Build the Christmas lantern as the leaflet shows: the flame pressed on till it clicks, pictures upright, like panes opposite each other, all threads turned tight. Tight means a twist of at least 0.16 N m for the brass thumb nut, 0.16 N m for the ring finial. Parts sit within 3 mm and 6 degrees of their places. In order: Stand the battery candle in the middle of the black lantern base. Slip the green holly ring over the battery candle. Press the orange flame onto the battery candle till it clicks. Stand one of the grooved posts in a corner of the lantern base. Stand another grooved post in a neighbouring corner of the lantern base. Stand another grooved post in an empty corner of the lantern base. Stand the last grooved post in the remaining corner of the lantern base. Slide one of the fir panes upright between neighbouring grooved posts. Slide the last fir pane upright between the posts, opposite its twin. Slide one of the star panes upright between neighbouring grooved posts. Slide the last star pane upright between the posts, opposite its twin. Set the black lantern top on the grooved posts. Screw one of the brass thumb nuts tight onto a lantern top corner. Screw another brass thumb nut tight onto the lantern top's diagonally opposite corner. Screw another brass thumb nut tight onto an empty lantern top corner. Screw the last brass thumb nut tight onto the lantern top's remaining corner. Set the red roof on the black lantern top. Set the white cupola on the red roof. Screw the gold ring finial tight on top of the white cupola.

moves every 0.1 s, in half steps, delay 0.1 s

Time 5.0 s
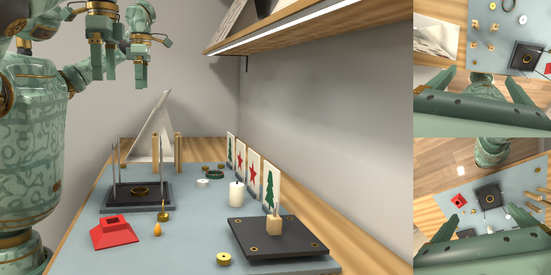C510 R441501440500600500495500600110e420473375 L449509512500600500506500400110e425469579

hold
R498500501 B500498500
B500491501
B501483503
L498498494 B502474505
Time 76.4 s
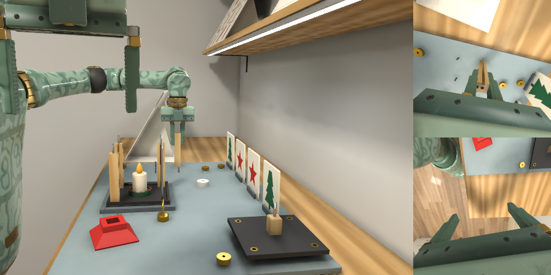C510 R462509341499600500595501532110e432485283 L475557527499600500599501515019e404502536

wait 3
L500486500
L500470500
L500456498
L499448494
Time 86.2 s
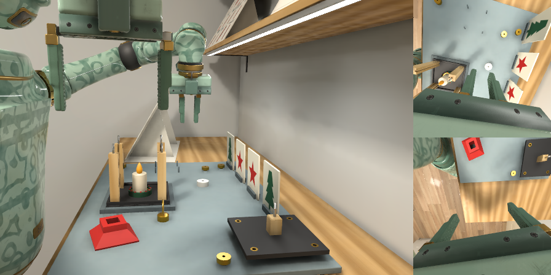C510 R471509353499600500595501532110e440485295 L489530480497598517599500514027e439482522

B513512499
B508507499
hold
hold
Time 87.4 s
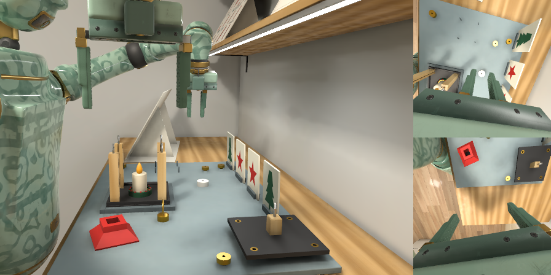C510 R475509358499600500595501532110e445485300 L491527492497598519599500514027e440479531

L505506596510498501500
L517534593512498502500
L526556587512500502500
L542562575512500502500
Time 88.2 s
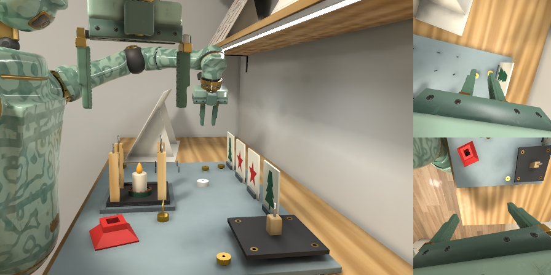C510 R475509358499600500595501532110e445485300 L501538524494595531599501515027e440485534

L576518507508500499500
L554510502
L534506501
L516502500
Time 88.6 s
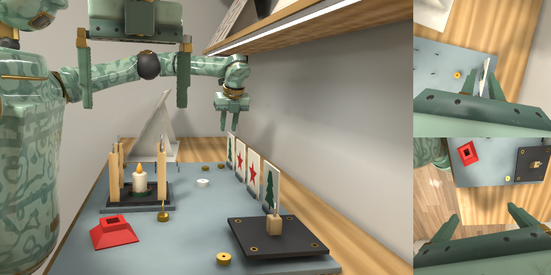C510 R475509358499600500595501532110e445485301 L520543528493593537599501516027e452489521

hold
hold
hold
L502508498
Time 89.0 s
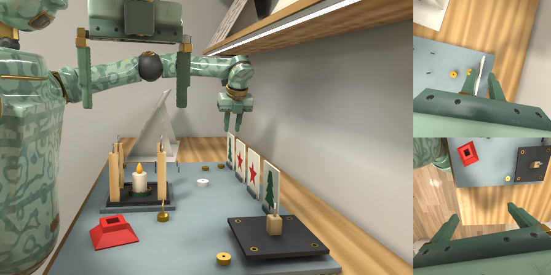C510 R475509358499600500595501532110e445485300 L522544528494593537599500515027e454490519

L504518499500502498500
L504526501
L502530500
L500526500
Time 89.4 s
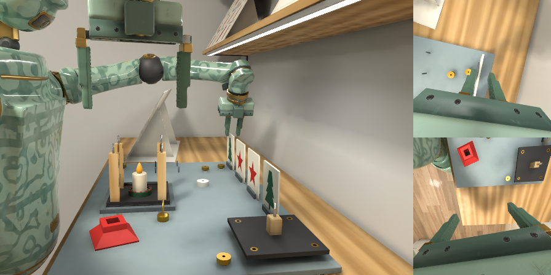C510 R475509358499600500595501532110e445485300 L523548528495593537599500514027e454492519

L498516500
L498506500
hold
hold
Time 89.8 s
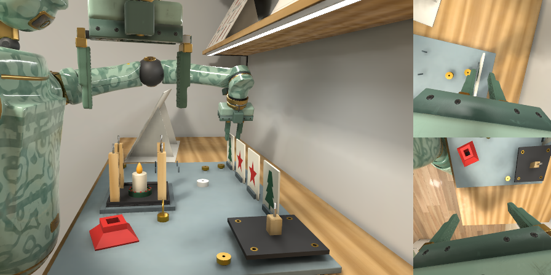C510 R475509358499600500595501532110e445485300 L523551528495593537599500514027e454494520

L498500498500500500473
hold
hold
hold
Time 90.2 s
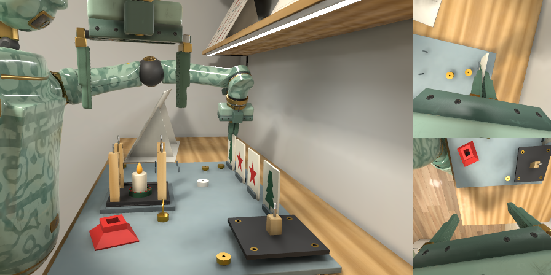C510 R475509358499600500595501532110e445485300 L522551527495593537599500514003e454494520

hold
hold
L502484502
L502470500
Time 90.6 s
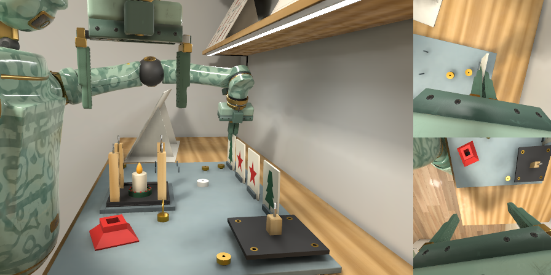C510 R475509358499600500595501532110e445485300 L522551527494593537599501515003e454494519

L494466497
L481470493
L452472483e468476542
L425470471e454472554
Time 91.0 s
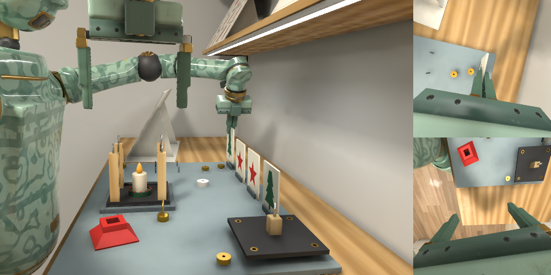C510 R475509358499600500595501532110e445485300 L520545526495592538599499514003e453490521

L415462460
L414452451
L419444446
L429436443
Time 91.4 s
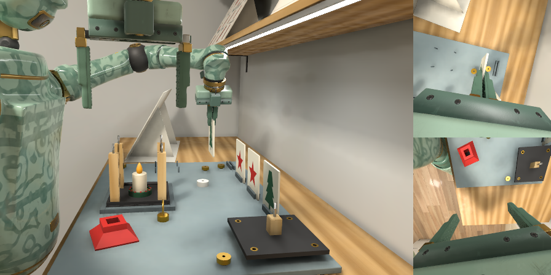C510 R475509358499600500595501532110e445485300 L502536517496593538599498514003e442483531

L436432440
L440428437
L447426434
L449426432
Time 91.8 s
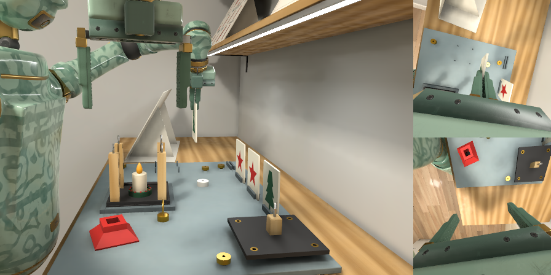C510 R475509358499600500595501532110e445485300 L489521504496593537599499514003e436473531

L449428430
L448432428
L444440423
L441446421e495466461
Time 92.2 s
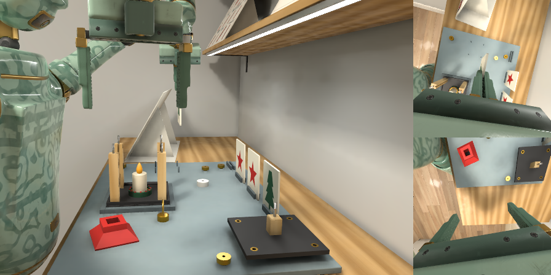C510 R475509358499600500595501532110e445485300 L478506489495593537599499514003e433462524

L435458420
L431472417e498472459
L427488415e506480456
L427502415e520494458
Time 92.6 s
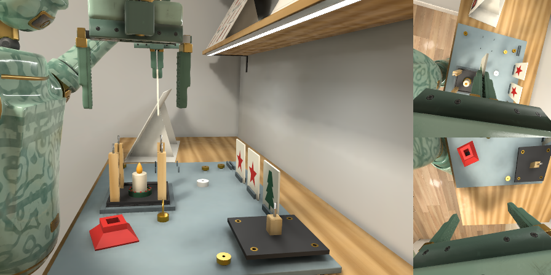C510 R475509358499600500595501532110e445485300 L467499474496593537599499515003e433455516

L429520419e528502458
L432534422e539512455
L443540433
L455540445
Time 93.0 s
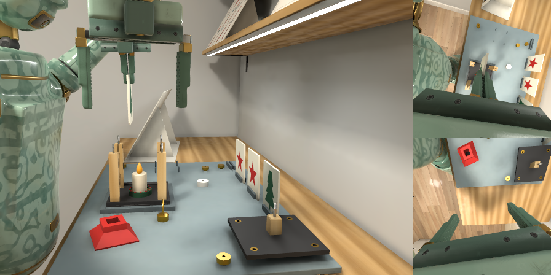C510 R475509358499600500595501532110e445485300 L450504455496593538599498514003e438455506

L469540463
L483540479
L493534491
L496526497
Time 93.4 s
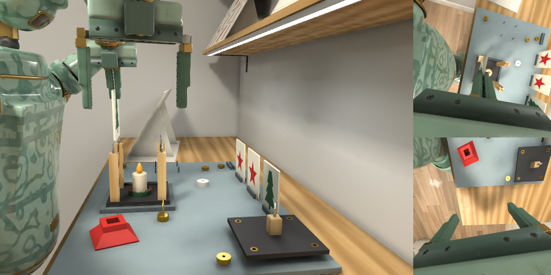C510 R475509358499600500595501532110e445485300 L445513448495593537599499515003e446461500

L498514500
hold
hold
hold
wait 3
